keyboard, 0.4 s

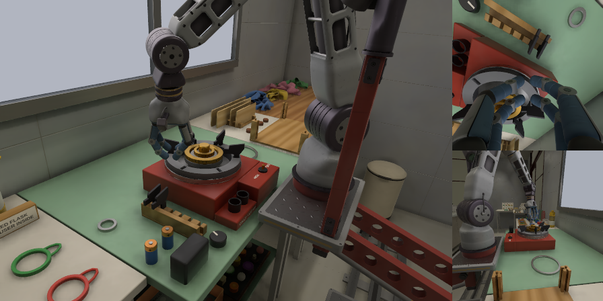R -116 329 674, -1 98 18, -100 -1 1, 8, tips 18 -12 147, 18 12 146, -18 12 146, -18 -12 147. Base. Camera 486, 3 43 90, 100 -6 0

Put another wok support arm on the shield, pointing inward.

> d5 f36 s27 e25
